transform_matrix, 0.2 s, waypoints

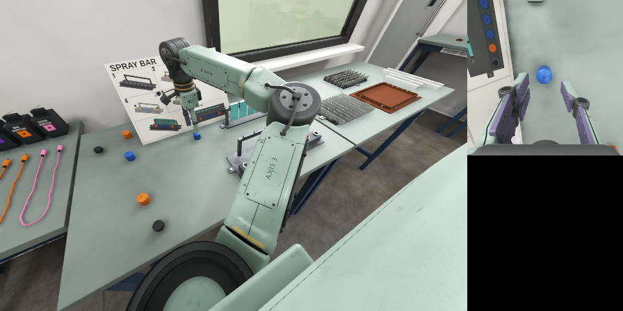R 744 -156 73, 0 0 -100, -100 2 0, 48. Base. Camera 224 -40 454, 58 -33 -74, -50 -87 0
matrix: -0.018 -1.000 -0.004 0.744 -1.000 0.018 -0.003 -0.156 0.003 0.004 -1.000 0.073; gripper: 0.048
base: 0.000 0.000 0.000

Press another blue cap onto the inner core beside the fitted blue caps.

matrix: -0.017 -1.000 0.002 0.743 -1.000 0.017 0.000 -0.156 0.000 -0.002 -1.000 0.073
